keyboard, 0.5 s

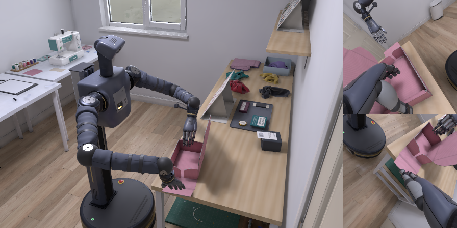R -18 980 926, 4 92 -39, 24 37 90, 29, tips 55 104 74, 27 144 97, 5 153 102, -17 144 97, -40 123 85. L 84 978 1405, -1 100 0, 24 0 97, 90, tips 15 5 124, 21 -99 125, 4 -99 125, -13 -99 122, -28 -99 105. Base. Camera 1085, 0 50 87, 100 1 0

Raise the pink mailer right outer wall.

R> d5 f30 s1 q1 x1 L> d11 f62 s55 l1
